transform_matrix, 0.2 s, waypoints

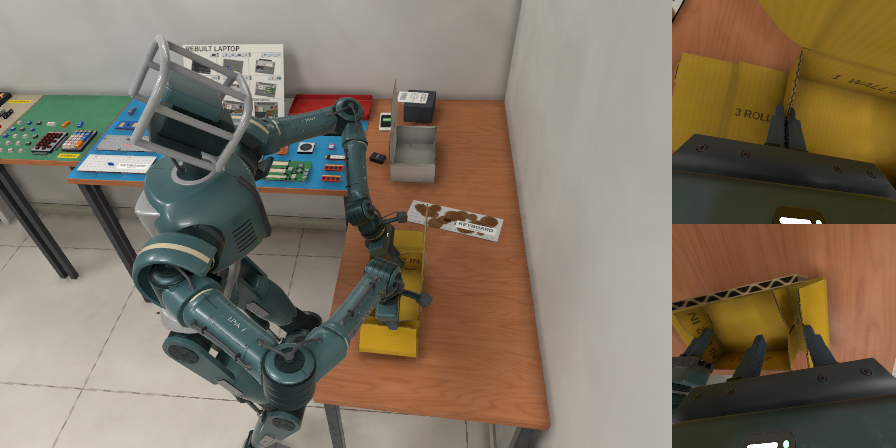R 458 -82 109, 9 24 -97, 0 -97 -24, 53. L 458 151 31, 50 -2 -87, -2 -100 1, 2. Base. Camera 506 -780 1099, -16 70 -70, 99 15 -8
right matrix: 0.996 -0.001 0.091 0.458 -0.023 -0.971 0.237 -0.082 0.088 -0.238 -0.967 0.109; gripper: 0.053
left matrix: 0.866 -0.017 0.500 0.458 -0.010 -1.000 -0.018 0.151 0.501 0.011 -0.866 0.031; gripper: 0.002
base: 0.000 0.000 0.000

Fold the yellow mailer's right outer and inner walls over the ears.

right matrix: 0.999 -0.007 0.045 0.458 -0.022 -0.935 0.355 -0.120 0.040 -0.355 -0.934 0.125; gripper: 0.013
left matrix: 0.872 -0.023 0.488 0.455 -0.012 -1.000 -0.026 0.151 0.488 0.017 -0.872 0.025; gripper: 0.000
